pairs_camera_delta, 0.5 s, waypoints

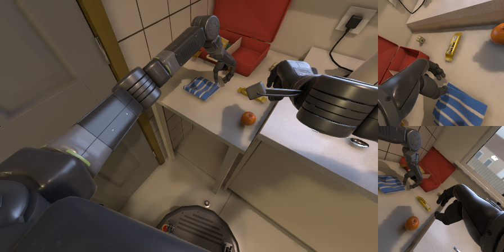R 230 -98 425, 11 18 98, 18 -97 15, 20, tips 15 29 124, 23 64 125, 6 65 125, -10 40 66, -21 39 60. L 138 -200 665, -9 60 80, -97 14 -22, 22, tips 15 -28 124, 24 -65 126, 7 -65 125, -10 -40 66, -22 -40 59. Base. Head 19 50. Camera 1321, -3 -57 -82

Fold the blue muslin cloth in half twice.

R: position x=+0 y=+0 z=+0 grip=-1 thumb thumb_x=+0 thumb_y=+0 thumb_z=+0 index index_x=+0 index_y=+0 index_z=+0 middle middle_x=+0 middle_y=+0 middle_z=+0 ring ring_x=+0 ring_y=+0 ring_z=+0 little little_x=+0 little_y=+0 little_z=+0 | L: position x=-11 y=-4 z=+15 rotation rx=-3.0 ry=-17.7 rz=-18.0 grip=+1 thumb thumb_x=+0 thumb_y=-1 thumb_z=+0 index index_x=+0 index_y=+0 index_z=+0 middle middle_x=+0 middle_y=+0 middle_z=+0 ring ring_x=+0 ring_y=+0 ring_z=+0 little little_x=+0 little_y=+0 little_z=+0 | base forward=+0 left=+0 turn_left=+0.0 | head pan=+0.0 tilt=-0.1
